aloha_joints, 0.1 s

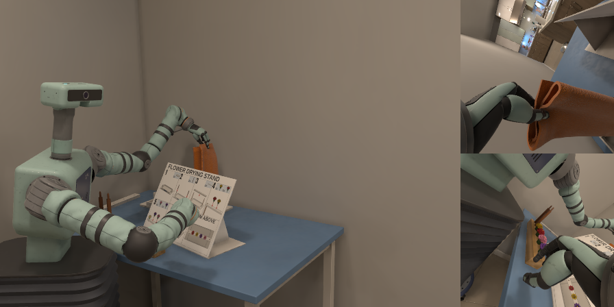R joints 70 40 -66 104 136 -70 -40, 350 26 95, -18 20 -96, -52 81 26, 15, tips 13 20 104, 13 59 105, 6 36 62. L joints 48 65 41 60 106 -125 -26, 501 632 303, 38 15 -91, -76 62 -22, 0, tips 18 -34 106, 13 -49 107, 5 -38 53. Torso joints 220. Base. Camera 551 -1570 746, 3 98 -21, 100 -3 -2
[0.833, 1.130, 0.718, 1.055, 1.848, -2.174, -0.450, 0.00, 0.018, -0.034, 0.106, 0.013, -0.049, 0.107, 0.005, -0.038, 0.053, 1.230, 0.704, -1.155, 1.810, 2.367, -1.221, -0.706, 0.19, 0.013, 0.020, 0.104, 0.013, 0.059, 0.105, 0.006, 0.036, 0.062, 0.220, 0.000, 0.000, 0.000]

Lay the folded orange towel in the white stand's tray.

[0.816, 1.125, 0.725, 1.078, 1.840, -2.165, -0.434, 0.00, 0.015, -0.056, 0.096, 0.017, -0.026, 0.097, 0.005, -0.038, 0.053, 1.230, 0.704, -1.155, 1.811, 2.367, -1.221, -0.706, 0.19, 0.013, 0.020, 0.105, 0.013, 0.059, 0.105, 0.006, 0.037, 0.062, 0.220, 0.000, 0.000, 0.000]
